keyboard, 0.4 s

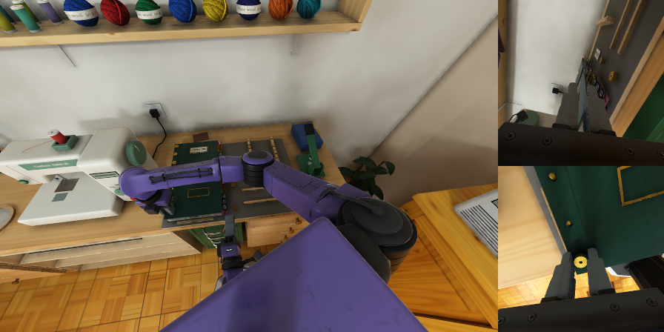R -305 600 234, 1 100 -1, 100 -1 2, 21. L -69 598 198, -13 0 99, 10 99 1, 13. Base. Head -31 54. Camera 1425, 0 81 59, 100 0 0

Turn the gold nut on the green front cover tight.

R> q1 x12
